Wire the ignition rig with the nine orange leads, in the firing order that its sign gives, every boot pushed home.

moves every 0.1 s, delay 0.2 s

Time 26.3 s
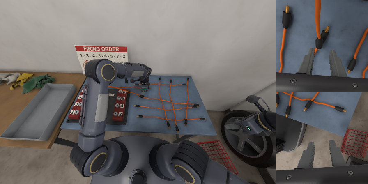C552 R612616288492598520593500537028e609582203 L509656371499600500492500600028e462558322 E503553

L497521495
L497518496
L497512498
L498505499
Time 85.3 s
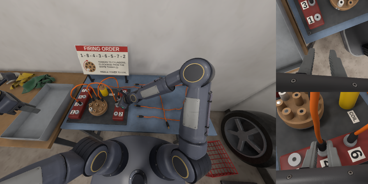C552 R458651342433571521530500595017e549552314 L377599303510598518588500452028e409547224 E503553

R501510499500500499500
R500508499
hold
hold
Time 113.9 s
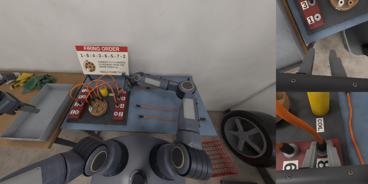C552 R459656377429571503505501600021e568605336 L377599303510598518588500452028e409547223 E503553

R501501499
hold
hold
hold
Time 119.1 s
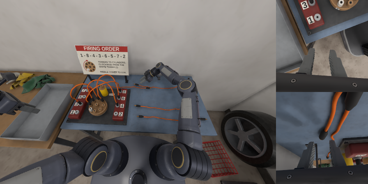C552 R504662408430571502497500400028e570600334 L377599303510598518588500452028e409547223 E503553

R488509496500516502500
R484514501500509501500
R483517503500504500500
R487515503
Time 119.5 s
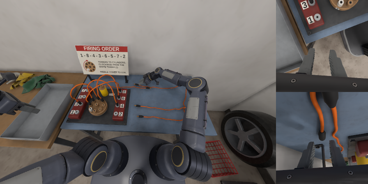C552 R501664406431570520472500404028e577593331 L377598303510598518588500452028e408547223 E503553

R492512501
R496508501
R499504500
hold
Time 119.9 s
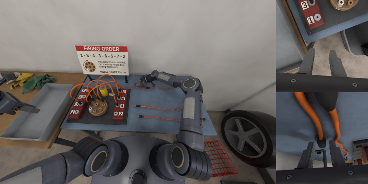C552 R495670407432570522469499405028e572596333 L377599303510598518588500452028e409547223 E503553

hold
hold
R501499499500500500472
hold
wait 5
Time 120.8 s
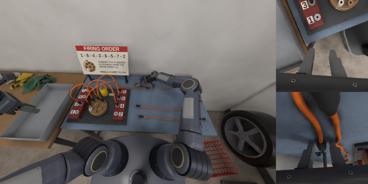C552 R495672407432570522469500405028e572597334 L377599303510598518588500452028e408547223 E503553

hold
hold
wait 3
R501494499500500499500
R501489498500499498500
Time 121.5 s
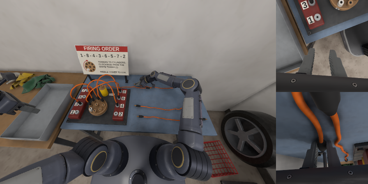C552 R495672407432570522469500405016e572597334 L377599303510598518588500452028e408547223 E503553

R502481496499497494500
R505476493497495488500
R508472490496493481500e475467496
R511471487495491476500
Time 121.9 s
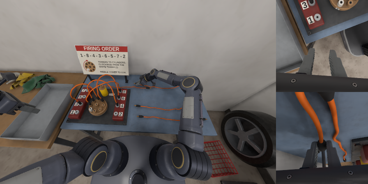C552 R495666406436574519472500404016e570593333 L377598303510598518588500452028e408547223 E503553

R513471486495489472500
R514470486495488469500
R515470485496488468500
R515469485498488468500
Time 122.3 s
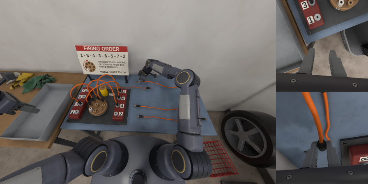C552 R500655402463593507485501401016e558580331 L377598303509598518588500452028e409547223 E503553

R516468486500488468500
R516468488501488468500
R515468488502488468500
R514467488503488468500
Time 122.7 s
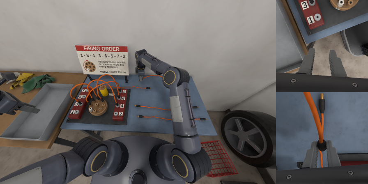C552 R506642396507600502503502400016e541572327 L377598303510598518588500452028e409547223 E503553

R514466488504488469500
R513467486505487471500e479481481
R508470479506483475500e490470474
R502475470506480481500
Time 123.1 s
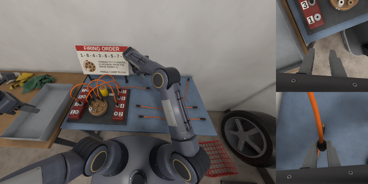C552 R512629392548587511521501402016e527567321 L377598303510598518588500452028e409547223 E503553

R495481459505476488500
R490486450503472494500
R486491441501469498500
R484493437500469499500
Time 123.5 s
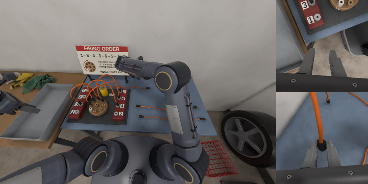C552 R511619378560571536550501413016e526552308 L377599303510598518588500452028e409547223 E503553

R482494433499467500500
R481494434499467500500e536478460
R478494436499467500500
R473494440499466499500
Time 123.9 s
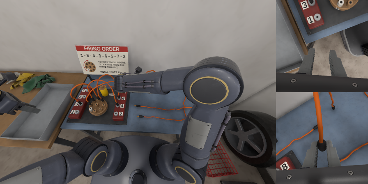C552 R504616353538571560584501445016e538536288 L377599303510598518588500452028e409547224 E503553

R463495450499467499500
R452495461499467500500
R440495474499467500500
R432496482500466500500
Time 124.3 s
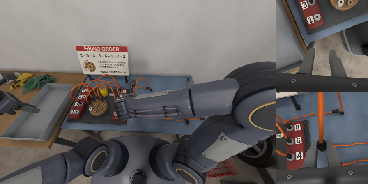C552 R490614331507571571600501490016e550530275 L377599303510598518588500452028e408547224 E503553

R427496486500466500500
R427496487500467501500
R433500490500471501500
R439505494500474501500
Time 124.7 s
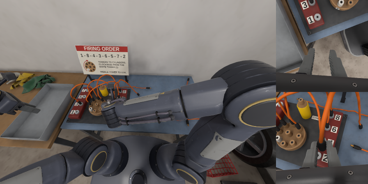C552 R462612323474571565593500537016e546531276 L377599303510598518588500452028e409547224 E503553

R450515503500482501500
R460523511500488501500
R469531520
R473536526500498500500
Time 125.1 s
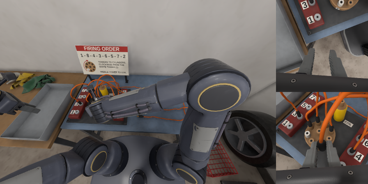C552 R438616322454571554577501564016e535535284 L377599303509598518588500452028e409547224 E503553

R476537528
R479535527
R482531524
R486525520
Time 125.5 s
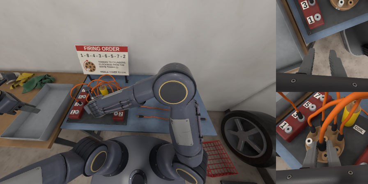C552 R427630331452571552574501568016e521543293 L377599303509598518588500452028e409547224 E503553

R491516514
R495509508
hold
R501501501
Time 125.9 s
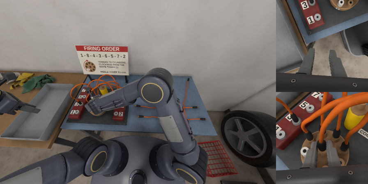C552 R421639338452571552574501567016e512551298 L377599303510598518588500452028e409547223 E503553

hold
hold
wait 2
R501502499e499503503
R502505499501500500500
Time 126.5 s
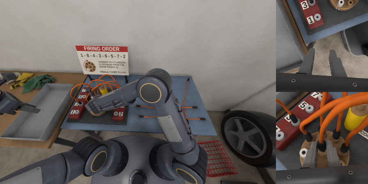C552 R421640339452571552574501567016e511551298 L377599303510598518588500452028e409547224 E503553

R502507499
R501507499
R501510499
R501511500
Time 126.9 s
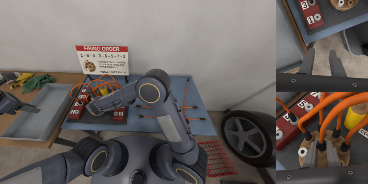C552 R421642339452570553574500567016e511552299 L377599303510598518588500452028e409547224 E503553

R501508500499500499500
hold
hold
hold
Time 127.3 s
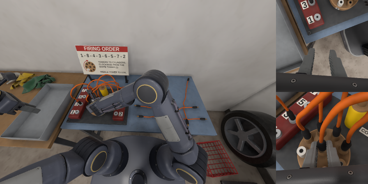C552 R421644339453571553574500567016e509553299 L377599303510598518588500452028e409547224 E503553

R501511500
R501516500498500499500
R501520500498500498500
R500523500497500497500
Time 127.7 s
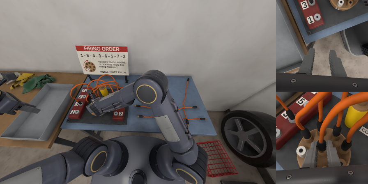C552 R421645339452570553574500567016e509554299 L377598303510598518588500452028e409547224 E503553

R500523500
R501520500
R501510500498500499500
R501503500500500500500
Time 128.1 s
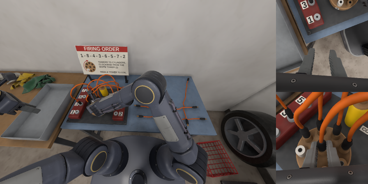C552 R420646340453571553575500566016e507555300 L377599303509598518588500452028e408547224 E503553

R501499499
R501497499500500501500
R501496499
hold
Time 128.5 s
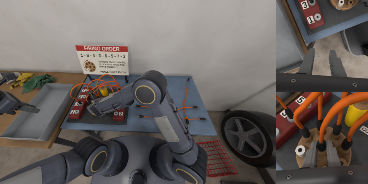C552 R421646339453570553575500566016e508554298 L377599303510598518588500452028e409547224 E503553

hold
R501498499501500500512
R501499499
R501499499500500500500
hold
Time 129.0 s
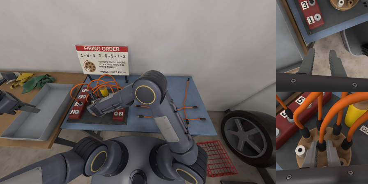C552 R421646339453570553575500566016e508554298 L377598303510598518588500452028e409547223 E503553

hold
hold
hold
hold
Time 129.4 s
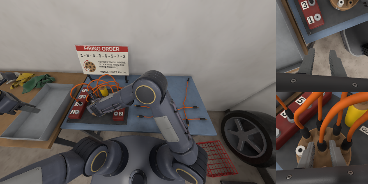C552 R421646339453570553575500566028e508554299 L377599303510598518588500452028e409547224 E503553

hold
hold
R501501500
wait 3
R504495497
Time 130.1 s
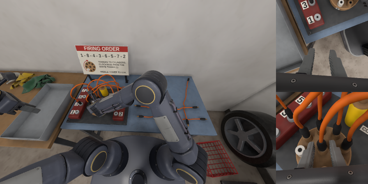C552 R421646339453570553575500566028e508554299 L377599303510598518588500452028e409547224 E503553

R507490493
R511482488
R514476484
R518469480
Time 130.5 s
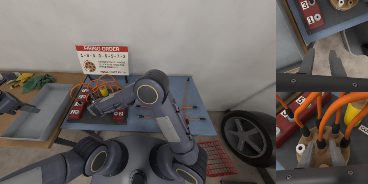C552 R423644337453570553575500566028e509552298 L377599303510598518588500452028e409547224 E503553

R520465477
R521463476
R522463476
R522463478500499499500
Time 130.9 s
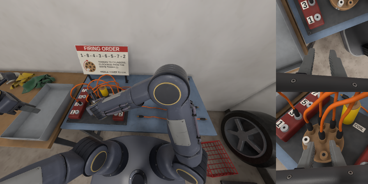C552 R430631329452570553575500566028e518544292 L377599303510598518588500452028e409547224 E503553

R523462481500498497500
R524459490500495492500
R526458500499491487500e537496506
R528457513498486481500e535503518
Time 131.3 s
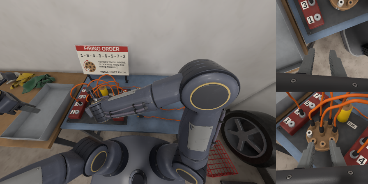C552 R439616321453571552573498568028e532536286 L377599303510598518588500452028e409547224 E503553

R531459523498481477500e527508522
R534468533497478474500e517511524
R539475540495475473500e509514527
R543488544493474474500e504517530
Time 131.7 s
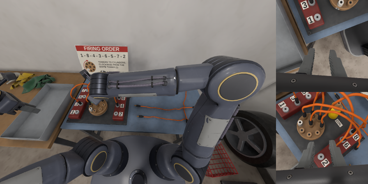C552 R450599327465584542554482582028e546536290 L377599303510598518588500452028e409547224 E503553

R546498547492473475500
R547509548491472476500
R544518545490472478500
R539525538490474481500
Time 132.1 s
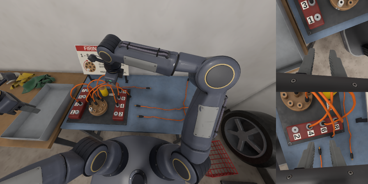C552 R468595345486596523511479597028e549542302 L377599303510598518588500452028e409547224 E503553

R533527531490477485500
R523521521492484489500
R516515514495489493500
R508508506498494496500
